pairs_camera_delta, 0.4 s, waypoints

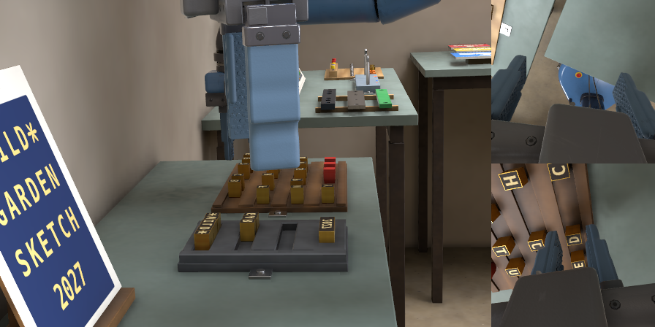R -6 -20 1240, 5 98 21, -99 2 12, 28. L 9 -20 529, 5 97 22, -14 -21 97, 94. Base. Camera 1125, -5 -97 -22

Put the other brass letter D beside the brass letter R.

R: position x=+2 y=+16 z=+2 rotation rx=+0.1 ry=+0.0 rz=+0.0 | L: position x=+0 y=+0 z=+0
